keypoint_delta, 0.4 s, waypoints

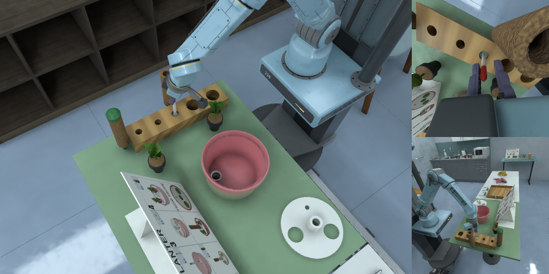R -84 879 655, -24 97 9, 35 0 94, 23. Camera 1011, 2 86 51, 100 -2 0

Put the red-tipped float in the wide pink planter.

R500500500505500515494500485
